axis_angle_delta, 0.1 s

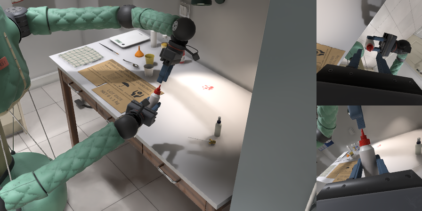R 829 -74 187, 26 96 -11, 93 -28 -22, 37. L 859 -40 283, -31 -33 -89, -17 -90 40, 44. Camera 1090 -1217 1014, -17 80 -58, 98 21 1

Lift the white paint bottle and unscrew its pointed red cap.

right position: 0.0 0.1 0.1; gripper: 3.3
left position: 0.0 0.0 0.0
